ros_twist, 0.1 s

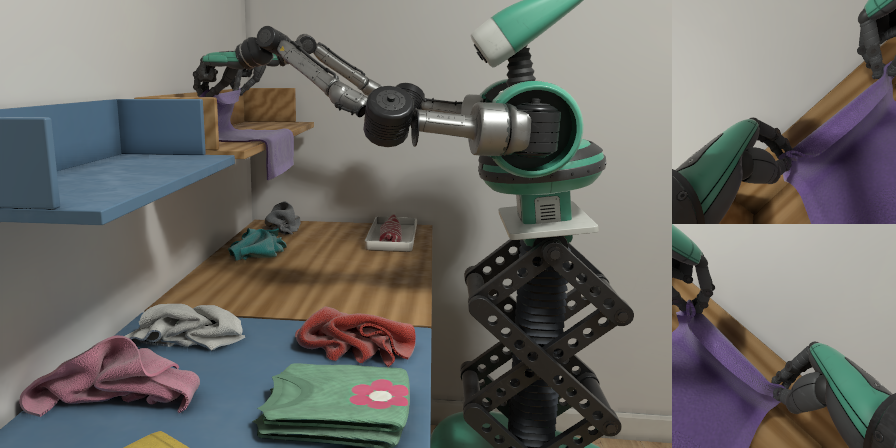R 775 -140 469, 48 14 -87, 84 22 50, 0, tips 15 36 125, 25 50 126, 6 52 126, -10 43 56, -22 42 51. L 779 76 459, 48 -11 -87, -84 22 -49, 2, tips 14 -46 123, 24 -63 125, 6 -64 126, -10 -43 56, -22 -42 51. Base. Camera 243 1557 511, 15 -96 -23, -99 -15 0

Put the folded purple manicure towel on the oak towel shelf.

right_twist: {linear: {x: -0.084, y: 0.001, z: -0.084}, angular: {x: -0.09, y: 0.44, z: -0.06}}
right_gripper: {position: 0.000}
right_thumb: {thumb_x: 0.000, thumb_y: 0.000, thumb_z: 0.000}
right_index: {index_x: 0.000, index_y: 0.000, index_z: 0.000}
right_middle: {middle_x: 0.000, middle_y: 0.000, middle_z: 0.000}
right_ring: {ring_x: 0.000, ring_y: 0.000, ring_z: 0.000}
right_little: {little_x: 0.000, little_y: 0.000, little_z: 0.000}
left_twist: {linear: {x: -0.082, y: 0.000, z: -0.091}, angular: {x: 0.08, y: 0.43, z: 0.01}}
left_gripper: {position: 0.000}
left_thumb: {thumb_x: 0.000, thumb_y: 0.000, thumb_z: 0.000}
left_index: {index_x: 0.000, index_y: 0.000, index_z: 0.000}
left_middle: {middle_x: 0.000, middle_y: 0.000, middle_z: 0.000}
left_ring: {ring_x: 0.000, ring_y: 0.000, ring_z: 0.000}
left_little: {little_x: 0.000, little_y: 0.000, little_z: 0.000}
cmd_vel: {linear: {x: 0.000, y: 0.000}, angular: {z: 0.00}}
